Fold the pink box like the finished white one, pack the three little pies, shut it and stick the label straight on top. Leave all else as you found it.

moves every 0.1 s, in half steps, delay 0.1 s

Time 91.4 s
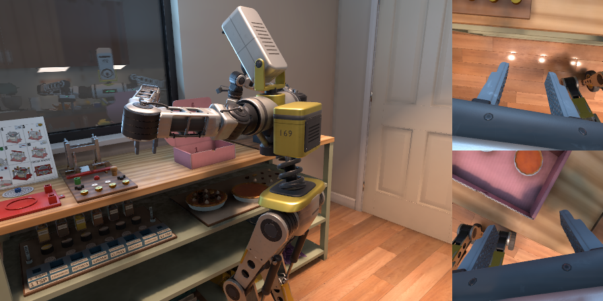C516 R501572618478596516519488597084e569541648 L427578512478596516586512550050e453536434

B498500576
R498500501 B498499579
B498499580
R500500500 B498500582
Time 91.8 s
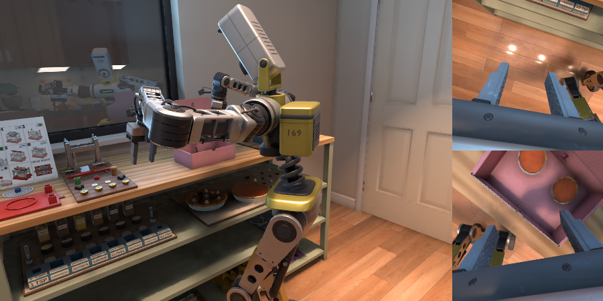C516 R481572604475596511497488599084e541541649 L433578484475596510572511568050e477536413

B498500584
B498500585
B498500584
B498500583
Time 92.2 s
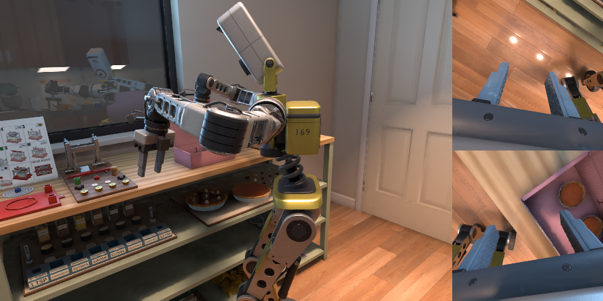C516 R463572583473596504472488595084e510541642 L447578455473596504552511584050e507536398

B498500583
B498500582
B498500579
B498499576
